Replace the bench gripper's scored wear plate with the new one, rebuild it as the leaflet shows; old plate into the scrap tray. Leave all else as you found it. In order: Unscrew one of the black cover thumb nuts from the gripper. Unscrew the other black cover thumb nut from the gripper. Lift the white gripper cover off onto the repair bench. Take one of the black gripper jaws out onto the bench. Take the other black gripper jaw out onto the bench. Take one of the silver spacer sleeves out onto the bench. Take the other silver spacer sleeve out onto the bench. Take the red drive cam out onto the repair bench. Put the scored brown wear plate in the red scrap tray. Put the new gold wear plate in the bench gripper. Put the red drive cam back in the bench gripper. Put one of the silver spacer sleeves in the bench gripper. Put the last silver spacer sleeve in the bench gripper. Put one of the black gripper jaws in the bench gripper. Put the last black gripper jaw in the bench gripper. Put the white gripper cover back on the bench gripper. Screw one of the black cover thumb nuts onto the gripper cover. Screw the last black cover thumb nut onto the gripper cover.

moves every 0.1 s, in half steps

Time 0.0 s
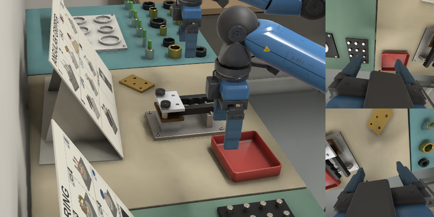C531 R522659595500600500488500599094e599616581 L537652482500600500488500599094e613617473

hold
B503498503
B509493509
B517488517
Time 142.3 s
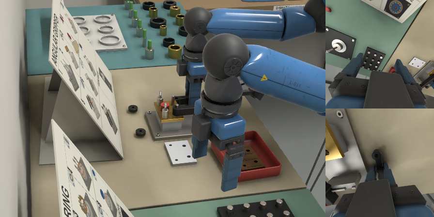C531 R526689574500600500478500597020e606624580 L528652450500600500455500589094e603617467

R500500500
hold
hold
R500494500
R500486500
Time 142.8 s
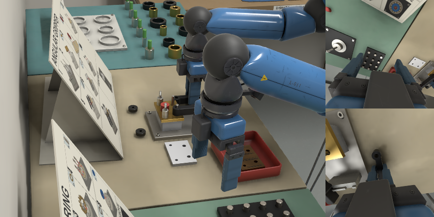C531 R526688574500600500478500597019e606624580 L528652450500600500455500589094e603617467

R500476500
R500466498
R499456488
R496450474
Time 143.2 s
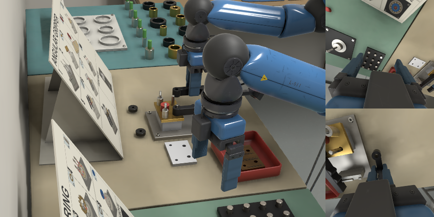C531 R526680572500600500478500597019e606624580 L528652450500600500455500589094e603617467

R493446455
R489446441
R488452433
R490464435
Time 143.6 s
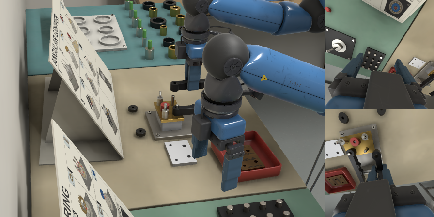C531 R524669559500600501478499597019e601623577 L528652450500600500455500589094e603617467

R493484451
R496502470
R499506488
R500502498
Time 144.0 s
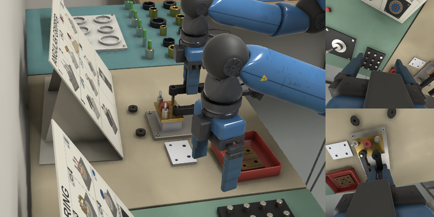C531 R523669553500600500478500597019e599623575 L528652450500600500455500589094e603617467

hold
hold
R500502500
R500506500
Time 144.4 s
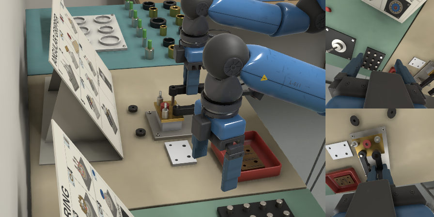C531 R523669553500600500478500597019e599623576 L528652450500600500455500589094e603617467

R502510500
R502512502
R500516500
R500520500
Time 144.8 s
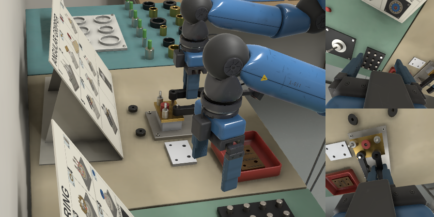C531 R523672553500600500478500597019e599623576 L528652450500600500455500589094e603617467

R500522500
R500522500
R500516500
R500508500
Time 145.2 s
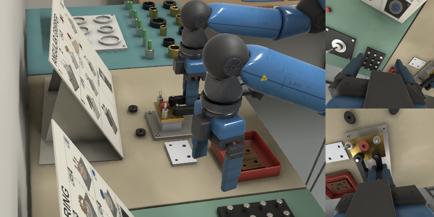C531 R523677553500600500478500597019e599623576 L528652450500600500455500589094e603617467

R500502500
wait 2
R500500500500500500514
R500500500500500500509
hold
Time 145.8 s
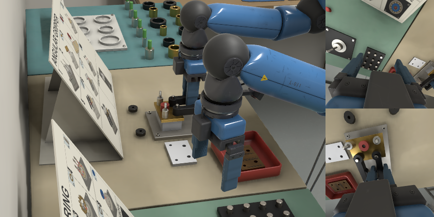C531 R523677553500600500478500597030e599623576 L528652450500600500455500589094e603617467

hold
R500496500
R500490500
R500480500
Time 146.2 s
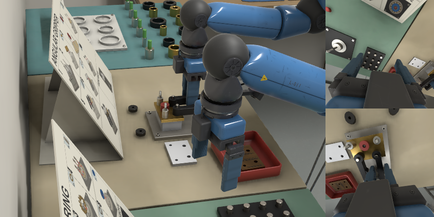C531 R523676553500600500478500597028e599623576 L528652450500600500455500589094e603617467

R500472500
R499468490500490500540
R496466468500476500500
R491470445500454500500
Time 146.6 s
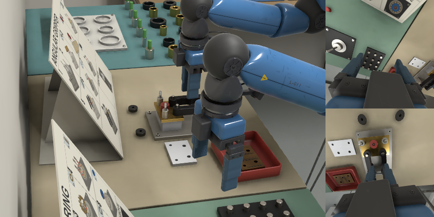C531 R523669550500600500469500595028e598623575 L528652450500600500455500589094e603617467

R487478423500428500500
R485488413500412498500
R485498415500406498500
R487510419500404500500
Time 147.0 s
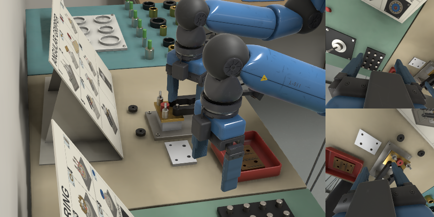C531 R519667529500600501414500550068e590620567 L528652450500600500455500589094e603617467

R487522421498404500500
R488538429498410500500
R491554443498422500500
R494556464498442502500
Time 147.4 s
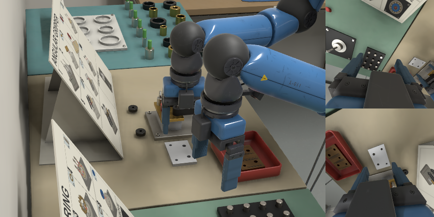C531 R517675516501600501400501494068e584616560 L528652450500600500455500589094e603617467

R497542484498466502500
R498524496500484500500
R500510500500496500500
hold
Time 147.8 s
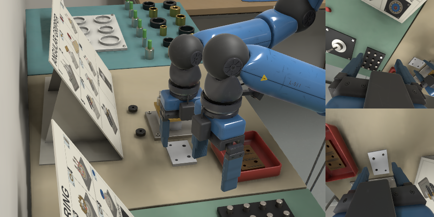C531 R517681514500600500403501477068e582615558 L528652450500600500455500589094e603617467

hold
hold
R502514500
R502530500
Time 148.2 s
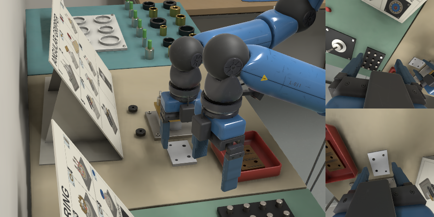C531 R517684514500600500403500478068e582615558 L528652450500600500455500589094e603617467

R502532500
R500526500
R500520500
R500512500
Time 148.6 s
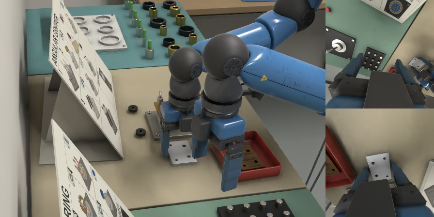C531 R517689514500600500403500478068e582615558 L528652450500600500455500589094e603617467

R500506500
hold
hold
R500498500500500500460
R500498500500500500460
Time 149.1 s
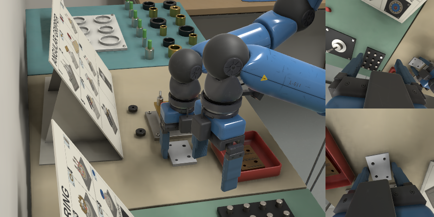C531 R517690514500600500403500478068e582615558 L528652450500600500455500589094e603617467

R500498500500500500460
R500500500500500500460
R500500500500500500490
R502500500500500500490
R502500500500500500490
hold
R500500500
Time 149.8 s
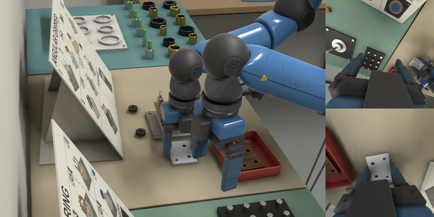C531 R517690514500600500403500478057e582615558 L528652450500600500455500589094e603617467

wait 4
R500498500
R500494500
R500488500
R500482500
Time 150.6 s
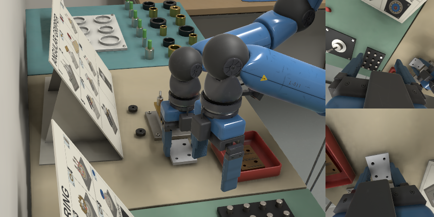C531 R517688514500600500403500478057e582615558 L528652450500600500455500589094e603617467

R500476502
R500464504
R497440514
R494420528
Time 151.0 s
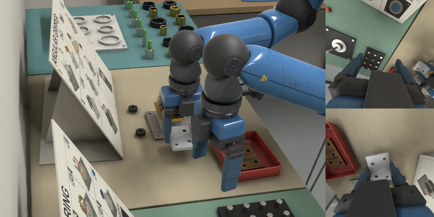C531 R516677516500600500403500478057e583616559 L528652450500600500455500589094e603617467

R491420552
R485432575
R480456595
R478478601
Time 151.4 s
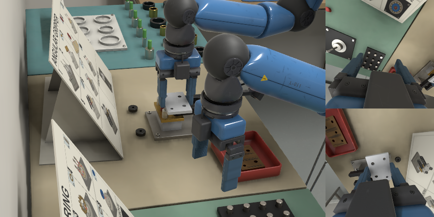C531 R512665533500600500403500478057e584618565 L528652450500600500455500589094e603617467

R481500583
R486514561
R492510532
R500502508
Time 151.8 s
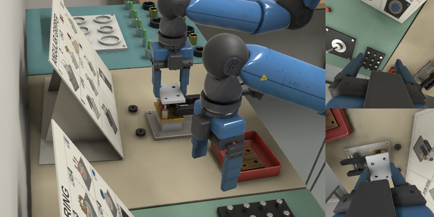C531 R510666544500600500403500478057e585618570 L528652450500600500455500589094e603617467

hold
hold
R500502500
R498506502
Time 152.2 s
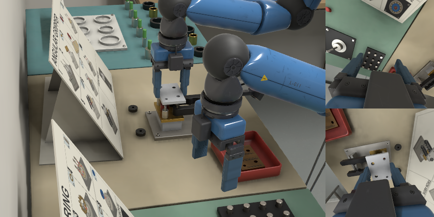C531 R510667544500600500403500478057e585619570 L528652450500600500455500589094e603617467

R498510502
R500510500
R502512500
R502512500
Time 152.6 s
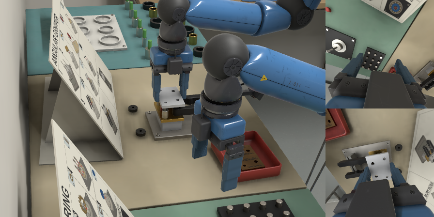C531 R510670544500600500403500478057e585619570 L528652450500600500455500589094e603617467

R500510500
R500508500
R500504500
hold
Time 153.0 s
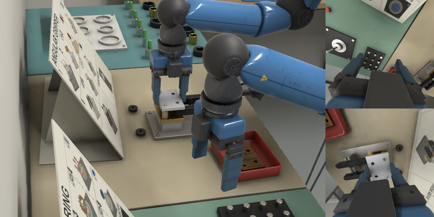C531 R510671544500600500403500478057e585619570 L528652450500600500455500589094e603617467

hold
R502504500
R502508500
R500506500
hold
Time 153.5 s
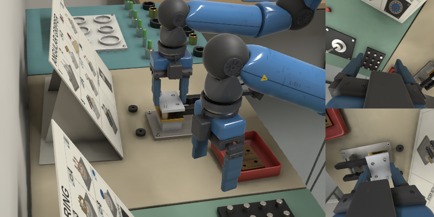C531 R510672544500600500403500478057e585619570 L528652450500600500455500589094e603617467

hold
R500500500500500500514
R500500500500500500511
hold
hold
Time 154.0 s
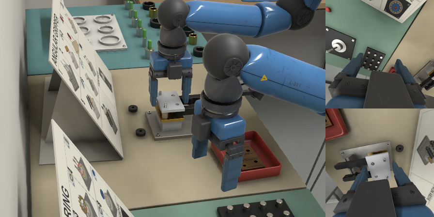C531 R510673544500600500403500478071e585619570 L528652450500600500455500589094e603617467

R502498500
R502488500
R498474498500504500467
R483466489500528500500
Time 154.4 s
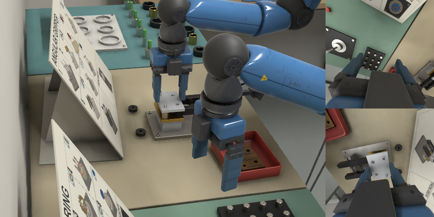C531 R509669544500600500402500482047e585619570 L528652450500600500455500589094e603617467

R467466478500556500500
R456480469500580500500
R450498467500596500500
R452516469500604500500
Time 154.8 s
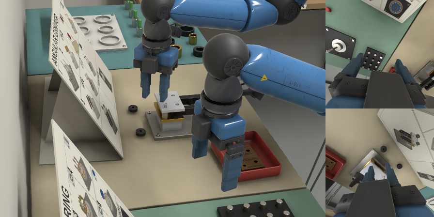C531 R499666537500600500411500545035e575614566 L528652450500600500455500589094e603617467

R460532474500606500500
R469548478500604502500
R477558485500598502500
R488552491498570502500
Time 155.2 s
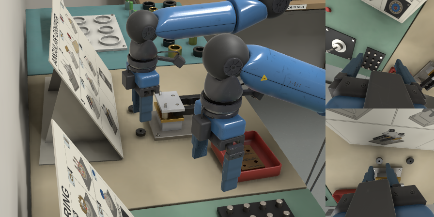C531 R493677533501600500466500594035e567608562 L528652450500600500455500589094e603617467

R496538496498540502500
R500520500500518502500
R500504500
R500500500500500500500
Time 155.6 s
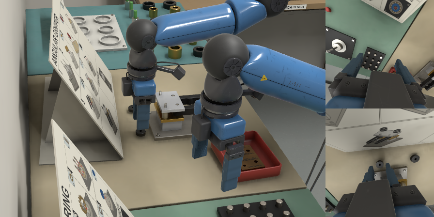C531 R493681533500600500478500597035e566607561 L528652450500600500455500589094e603617467

hold
hold
R502514500
R502528500
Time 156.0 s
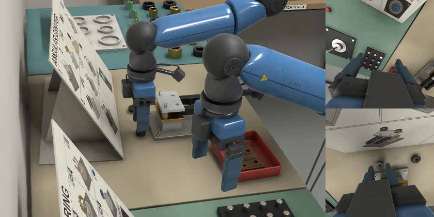C531 R493684533500600500477500597035e565607561 L528652450500600500455500589094e603617467

R500530500
R500526500
R500518500
R500512500
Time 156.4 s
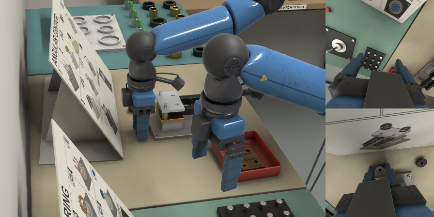C531 R492689533500600500477500597035e563605560 L528652450500600500455500589094e603617467

hold
hold
R502500500500500500465
hold
hold
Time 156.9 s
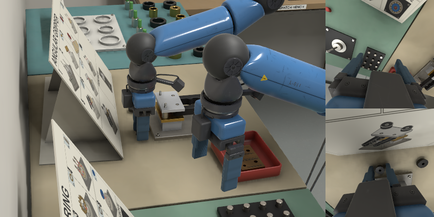C531 R493689533500600500477500597035e563605560 L528652450500600500455500589094e603617467

hold
hold
hold
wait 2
R500494500
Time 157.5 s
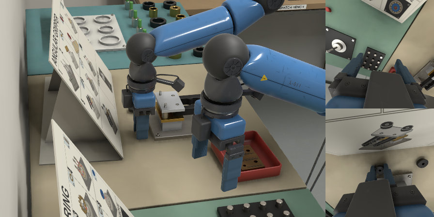C531 R493689533500600500477500597024e563605560 L528652450500600500455500589094e603617467

R500486500
R500476500
R500466500500494500500
R502458502500460500500
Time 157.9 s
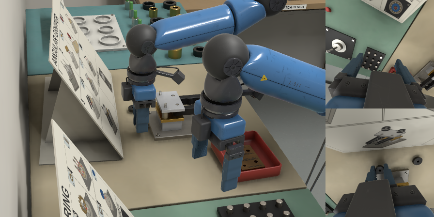C531 R492683533500600500471500596024e565607561 L528652450500600500455500589094e603617467

R506454502500424500500
R508458502500404500500
R510464501500396500500
R512470503500394498500
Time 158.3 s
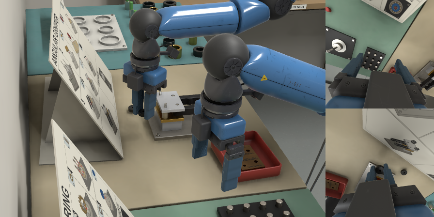C531 R494674533500600500414500551024e569609562 L528652450500600500455500589094e603617467

R512472503502394500500
R514474503502394500500
R516476503500394500500
R516476503500394500500
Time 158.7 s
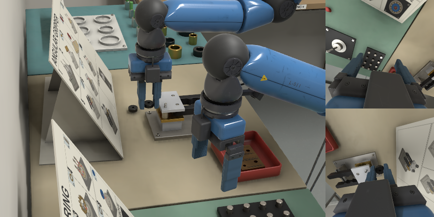C531 R497669534500600500404499472024e572611563 L528652450500600500455500589094e603617467

R518476505500394500500
R520478505500394498500
R522480505500394500500
R528482506500394500500
